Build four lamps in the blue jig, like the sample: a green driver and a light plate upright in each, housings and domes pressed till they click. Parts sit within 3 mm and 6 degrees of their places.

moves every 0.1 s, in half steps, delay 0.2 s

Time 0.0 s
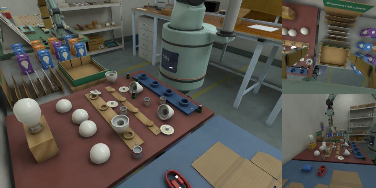C534 R407550439500600500438500579176e478375465

hold
B500502500
B500506500
B500512500
B500518500
B500524500
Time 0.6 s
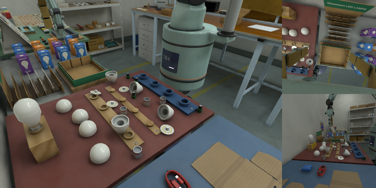C534 R408550437501600500438501579176e479375463

B500530500
B500536500
B501541500
B501546500
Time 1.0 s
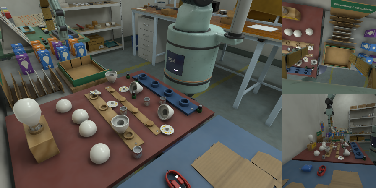C534 R416550428501600500438501579176e487375454

B500551500
B500555500
B500559500
B500562500
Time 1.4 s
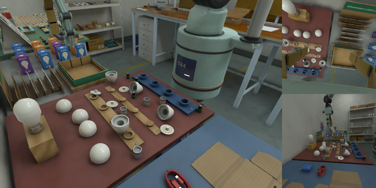C534 R427550414501600500438501579176e496375442

B501565500
B501567500
B500570500
B500571500
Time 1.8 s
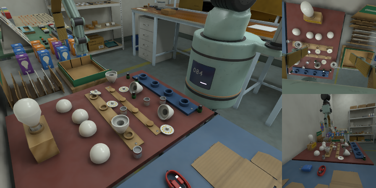C534 R445550390501600500438500579176e516375416

B501572500
B501572501
B500572500
B500572500
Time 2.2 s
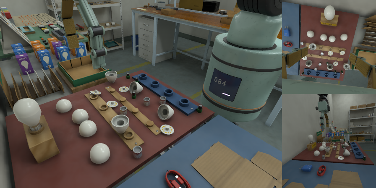C534 R461550369500600500438500579176e530375398

B501571500
B501568500
B500566500
B500563500
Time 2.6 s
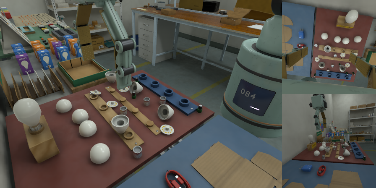C534 R481550342500600500438500579176e553375368

B501560500
B501557500
B500553500
B500548500
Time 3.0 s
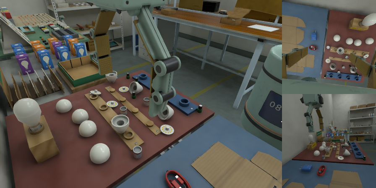C534 R497550322500600500438500579176e568375348

B500543500
B500538500
B501533500
B501527501
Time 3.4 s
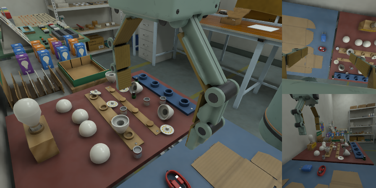C534 R508550309500600500438500579176e577375337

B500521500
B500515500
B500509500
hold
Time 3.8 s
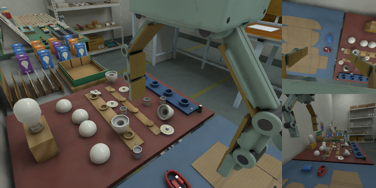C534 R514550300500600500438500579176e585375326

hold
hold
hold
hold
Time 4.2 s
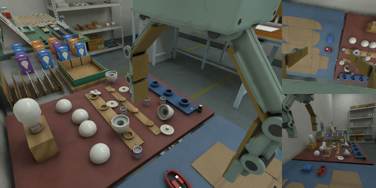C534 R515550299500600500438500579176e586375325

hold
R500502500
R500510500e500510500
R500526500e500526500
R500542500e498540499
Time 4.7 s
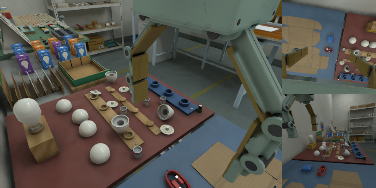C534 R515551299500600500438500579176e586375325

R500554500e494548498
R500552500e496548499
R500548500e500546500
R500542500e502544501
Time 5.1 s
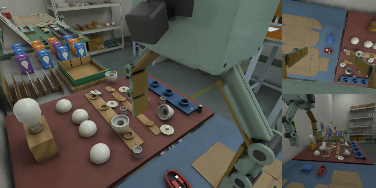C534 R515560299501600500438500579176e585382325

R500544500e500544500
R500544500e500542500
R502540501e502540501
R500534500e506538502
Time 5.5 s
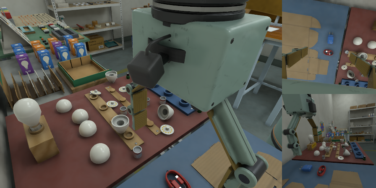C534 R515570299501600500438500579176e585394325

R500520500e509528504
hold
hold
hold
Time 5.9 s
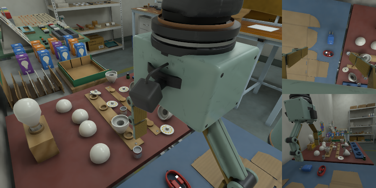C534 R515575299500600500438500579176e586400325

hold
hold
R500482500500500500460
R499462502500500500460
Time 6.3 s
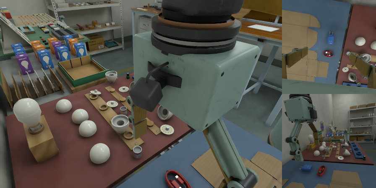C534 R515575299500600500438500579176e586400325

R495436509500500500460
R489426519500500500460
R476430542500500500460
R463442565500500500460
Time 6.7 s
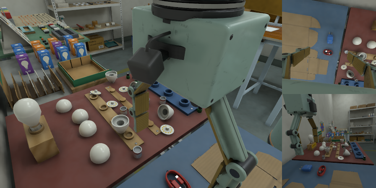C534 R514563301500600500438500578148e593395329

R451456580501500498460
R451466586501500498460
R451484584503500499460
R454506577504500501460
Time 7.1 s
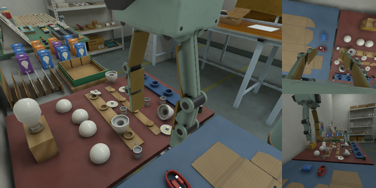C534 R507553314500600499438501578097e595393336

R468548552504500501469
R482586530
R491608514
R497608507
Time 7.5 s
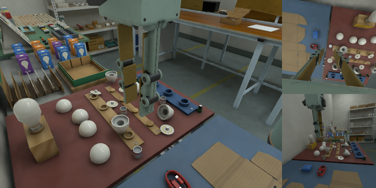C534 R498561328501600499438502578044e585398342

R500606504
R499604502
R499594502
R500576500
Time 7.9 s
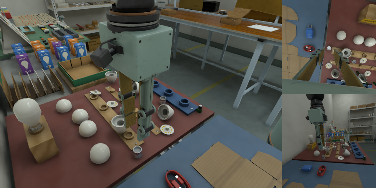C534 R498580329501600500438501578045e575405341

R500552500
R500532500
R502514501
hold
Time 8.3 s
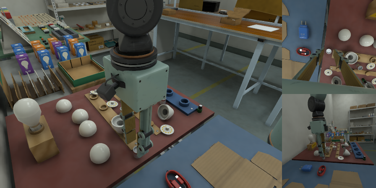C534 R498595329501600500438500578045e564413339

hold
hold
R500512500
R502520501500500500477
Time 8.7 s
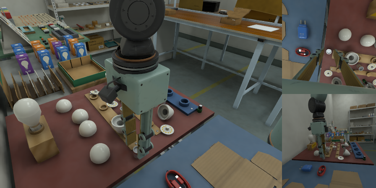C534 R498596329500600500438500578045e564413339

R500520500
R500510500
hold
hold
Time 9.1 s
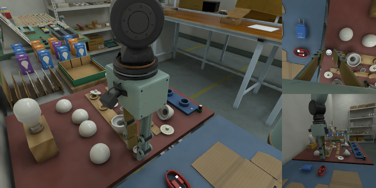C534 R498599329500600500438500578029e562415339

hold
R503482503499500502495
R507464509
R525448531
R540450552
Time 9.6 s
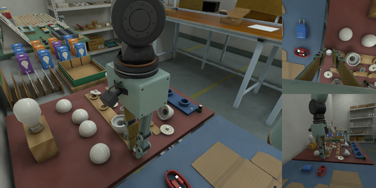C534 R499595330499600500438499578025e564413340

R556456572
R563468581
R567482589
R569486590
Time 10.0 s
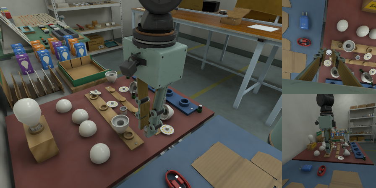C534 R508587341498600499438499578025e573405346

R569488590504502495500
R571488589
R571490591
R569492590
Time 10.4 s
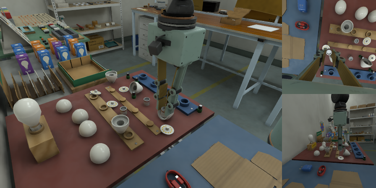C534 R524584362498600499438500579025e585397360

R571498591
R568508587
R556526572
R540540552
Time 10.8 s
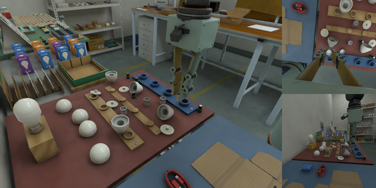C534 R538583380498600498438500579025e593393371

R522540527
R509528510
R500516500
R498506499
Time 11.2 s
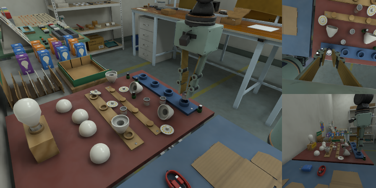C534 R544590388500600499439500579025e589396376

hold
hold
R500508500
R500516500
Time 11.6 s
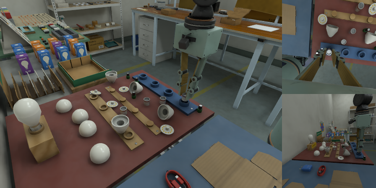C534 R544591388500600500438500579025e588397376

R499522502
R500520500
R500516500
R500510500500498500510
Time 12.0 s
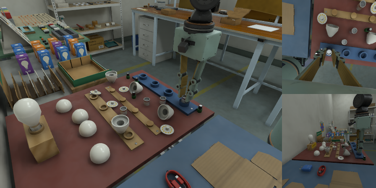C534 R544595388500600500438500579025e584399377

R500504500500498500509
hold
hold
hold
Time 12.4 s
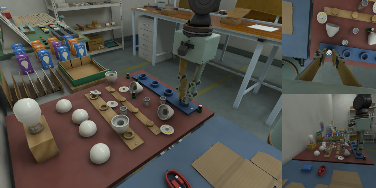C534 R544596388500600500438500578028e583400378

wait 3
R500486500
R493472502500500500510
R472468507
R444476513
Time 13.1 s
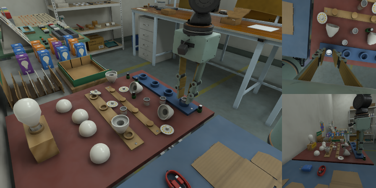C534 R544594388500600500438500578034e584400377

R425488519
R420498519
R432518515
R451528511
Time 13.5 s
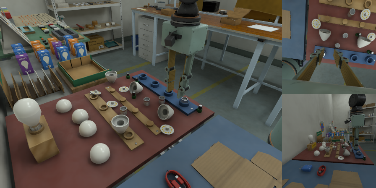C534 R532590391501600500438500578044e584399377

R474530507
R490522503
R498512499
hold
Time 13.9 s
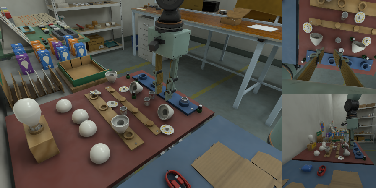C534 R523595393501600500438501578044e576405379

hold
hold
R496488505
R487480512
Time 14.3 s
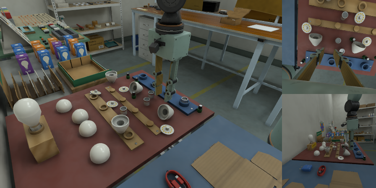C534 R523596393500600500438500578044e575406379

R470480527
R453490540
R452502544500502500500
R458512538
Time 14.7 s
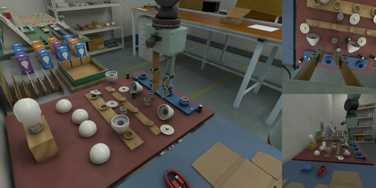C534 R517592398500600500438500578044e575406382

R474518522
R489518511
R499510502
hold
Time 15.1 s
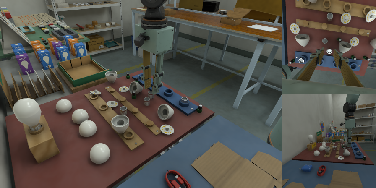C534 R511595403501600500438501579044e571410385

hold
hold
R500512500
R501522503500500500478
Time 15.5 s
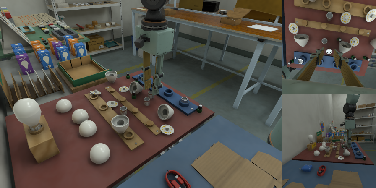C534 R511596403500600500438500579044e571410385

R501520503
R500510500
hold
hold
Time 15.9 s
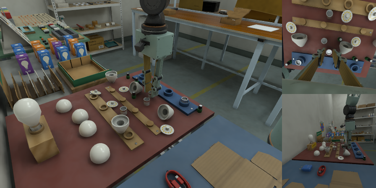C534 R512599404500600500438500579025e568412386

hold
R504488501500500500495
R512474502
R528462504
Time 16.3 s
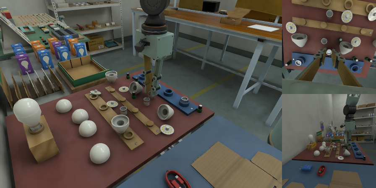C534 R512599404500600500438500579025e569412386

R547460507
R561458508
R568462506
R560484505
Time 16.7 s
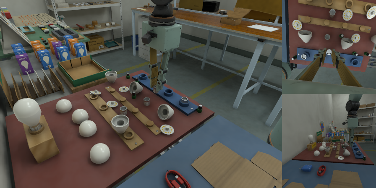C534 R519591405499600500438499579024e576406385

R549506506
R526518504
R510518502
hold
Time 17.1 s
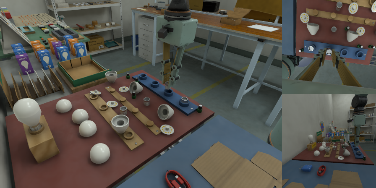C534 R531589406499600500438499579024e584401386

hold
hold
hold
R498508499
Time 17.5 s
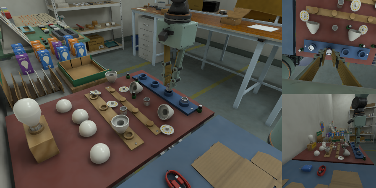C534 R531591406500600500438500579024e583402387

R498516499
R498522499
R500520500
R500516500
